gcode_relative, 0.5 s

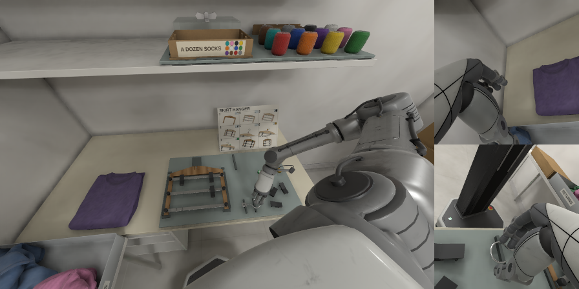R 298 -383 832, 1 1 -100, -49 87 0, 36, tips 14 25 135, 26 77 136, 7 76 135, -11 43 71. L 496 449 1172, 0 0 -100, -100 0 0, 104, tips 9 10 133, 25 -112 135, 6 -113 135, -11 -113 131. Base. Head -29 46. Camera 124 -39 1534, 61 -33 -72, -48 -88 0

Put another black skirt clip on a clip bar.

T1 G91 G1 X-56.7 Y-68.9 Z-4.5 A0.1 B-0.1 C23.2 S35.9
